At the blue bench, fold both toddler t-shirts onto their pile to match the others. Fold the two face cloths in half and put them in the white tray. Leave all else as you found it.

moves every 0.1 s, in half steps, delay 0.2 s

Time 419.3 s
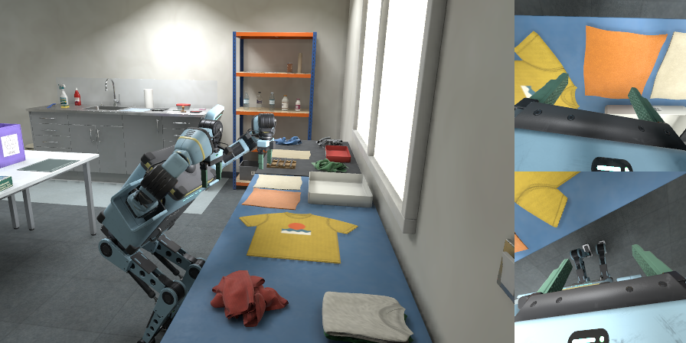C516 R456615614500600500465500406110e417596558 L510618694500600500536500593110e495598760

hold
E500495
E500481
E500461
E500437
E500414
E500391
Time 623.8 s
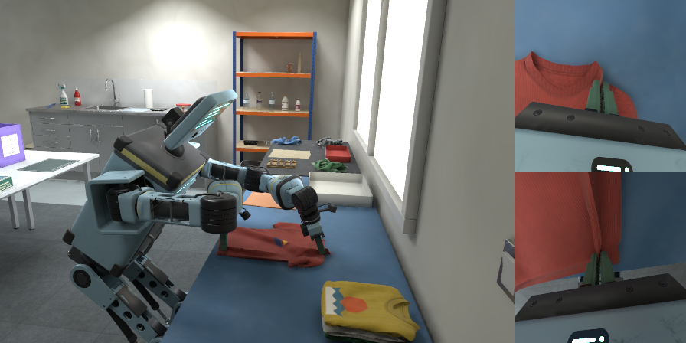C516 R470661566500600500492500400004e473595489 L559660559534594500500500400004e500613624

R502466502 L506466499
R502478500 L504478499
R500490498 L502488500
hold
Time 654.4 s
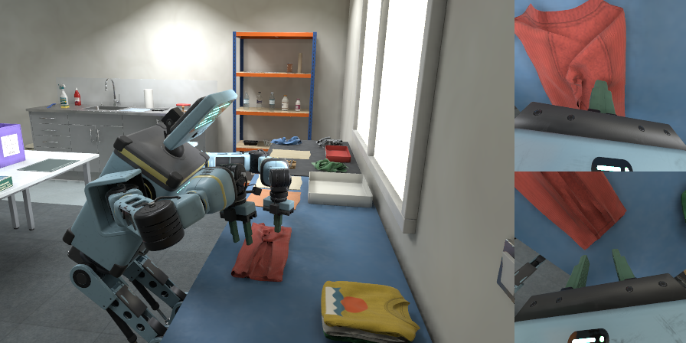C516 R489633521517599497578485439043e442590456 L520658592500600500587500450000e502606667

L478506502
L469502506
L461500507
L459500507
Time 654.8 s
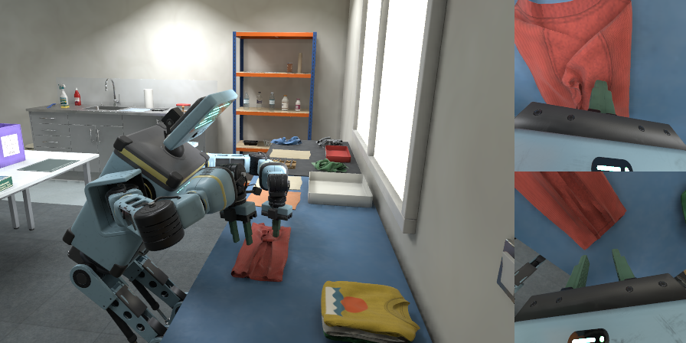C516 R489633521517599497578485439043e442590455 L518661592500600500587500450000e502608667

L459502507500500500500
L457500508
L455500510e496494513
L453500512
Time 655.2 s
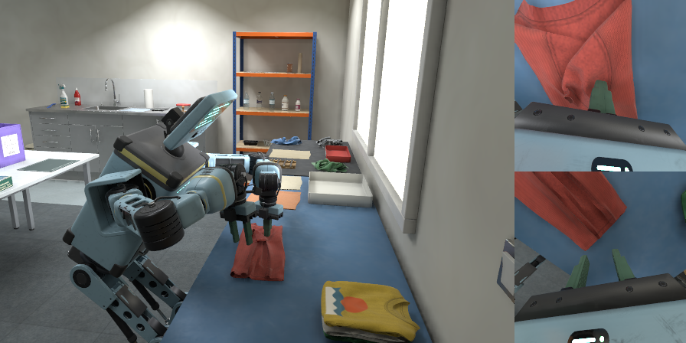C516 R489633521517599497578485439043e442590455 L509661593500600500587500450000e501609670

L455498512
L465498510
L477494506500500500510
L486478501500508500509
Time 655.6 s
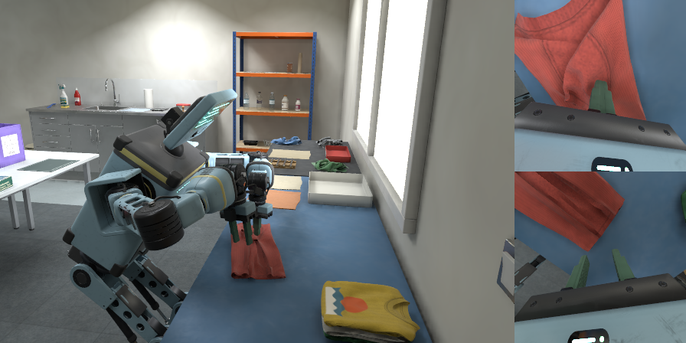C516 R489633521517599497578485439043e442590455 L500661596500600500587500450000e501608673

L495460495500516500517
L498440490500520502500
L498428488500520502511
L502434487500522500500
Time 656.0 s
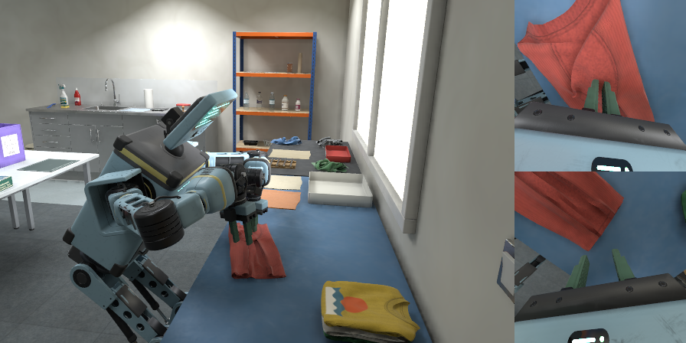C516 R489633521517599497578485439043e442590455 L495656596500600500584499445015e501606673

L509450484500526500510
L523460482500530500500e504476477
L533468480500530500504e504480477
L533478482500524500500e503486483
